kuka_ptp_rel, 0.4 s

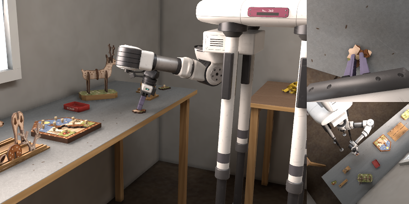R joints -54 103 94 142 103 85 -117, 596 -54 876, 29 15 -95, 47 -88 1, 10. Torso joints 606. Base. Camera -262 1586 1385, 42 -87 -25, -90 -43 1

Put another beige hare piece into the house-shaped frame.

PTP_REL {A1 -1.76, A2 1.27, A3 -3.47, A4 -0.14, A5 -3.28, A6 0.57, A7 2.06}
GRIP(0.1)
